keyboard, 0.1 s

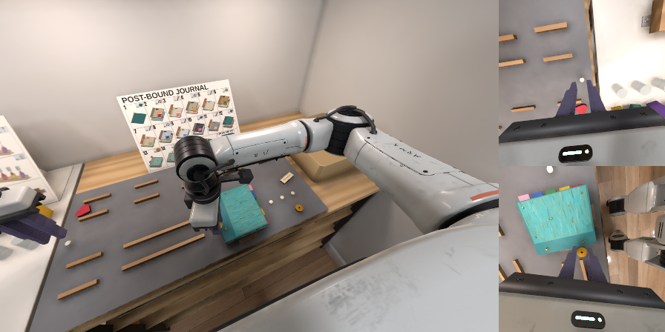R -89 450 198, 0 100 1, 5 1 -100, 23. L -528 452 169, -1 100 0, -92 0 -40, 25. Base. Camera 527, 0 73 69, 100 0 0

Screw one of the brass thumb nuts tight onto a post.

R> d6 f1 q2 x8
